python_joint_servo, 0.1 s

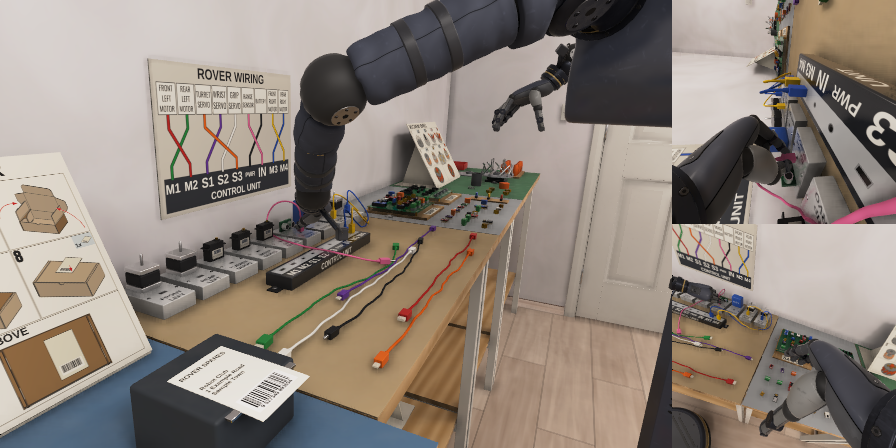R joints 86 82 -91 117 99 -46 13, 464 -277 290, -13 32 -94, 92 39 0, 96, tips 15 -12 123, 21 106 124, 4 106 125, -13 107 122, -28 104 102. L joints 50 52 -90 75 73 13 -53, 635 296 48, 74 14 -65, -35 92 -20, 0, tips 12 -39 124, 15 -60 126, 7 -45 63, -10 -43 56, -22 -42 51. Torso joints 814. Base. Camera -299 825 335, 80 -54 -25, -55 -83 2
right.servo_j([1.509, 1.434, -1.592, 2.035, 1.732, -0.801, 0.227])
right.gripper.move(0.096)
right.move_thumb(0.015, -0.012, 0.123)
right.move_index(0.021, 0.106, 0.124)
right.move_middle(0.004, 0.106, 0.125)
right.move_ring(-0.013, 0.107, 0.122)
right.move_little(-0.028, 0.104, 0.102)
left.servo_j([0.880, 0.904, -1.578, 1.301, 1.271, 0.219, -0.930])
left.gripper.move(0.000)
left.move_thumb(0.012, -0.039, 0.124)
left.move_index(0.015, -0.060, 0.126)
left.move_middle(0.007, -0.045, 0.063)
left.move_ring(-0.010, -0.043, 0.056)
left.move_little(-0.022, -0.042, 0.051)
torso.move(0.814)
base.move(0.000, 0.000, 0.000)

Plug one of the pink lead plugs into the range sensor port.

right.servo_j([1.510, 1.426, -1.592, 2.030, 1.730, -0.803, 0.233])
left.servo_j([0.910, 0.890, -1.640, 1.269, 1.226, 0.230, -0.871])
left.move_thumb(0.021, -0.073, 0.106)
left.move_index(0.023, -0.023, 0.106)
left.move_middle(0.007, -0.045, 0.064)
left.move_little(-0.021, -0.042, 0.051)
